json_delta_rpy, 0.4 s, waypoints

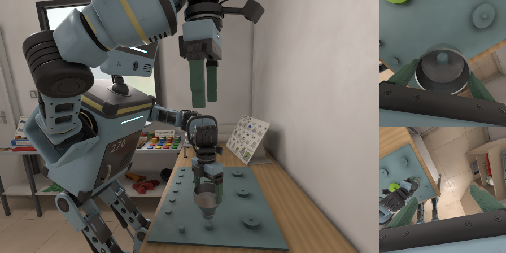R 569 -349 493, 0 0 -100, 0 -100 0, 110. L 516 -119 147, 1 0 -100, 81 -59 0, 98. Base. Camera 644 -705 517, -29 93 -21, 96 29 -4

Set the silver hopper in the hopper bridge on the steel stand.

{"right": {"position": {"x": -0.1, "y": 0.4, "z": 0.3}}, "left": {"position": {"x": -15.8, "y": 66.5, "z": 60.7}, "rotation": {"roll": 0.0, "pitch": 0.2, "yaw": 2.1}, "grip": 0.80}}
